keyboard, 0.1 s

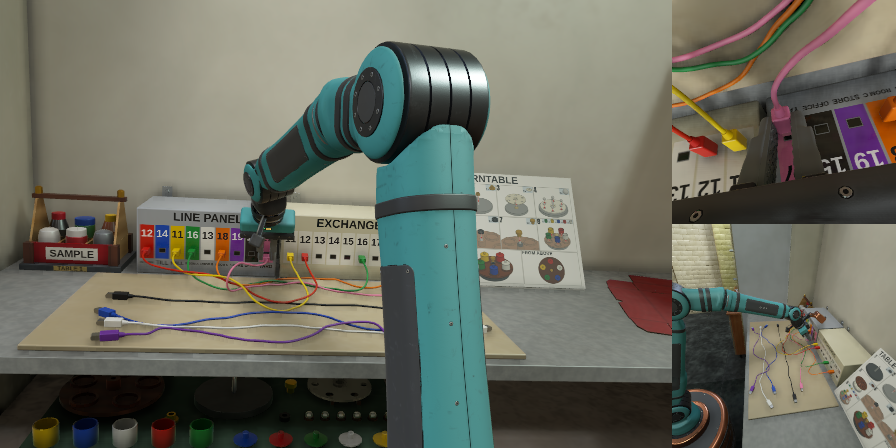R -133 314 1222, -6 82 58, -99 0 -10, 14. Camera 381, 1 19 98, 100 -6 0

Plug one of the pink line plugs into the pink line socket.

> d1 x14
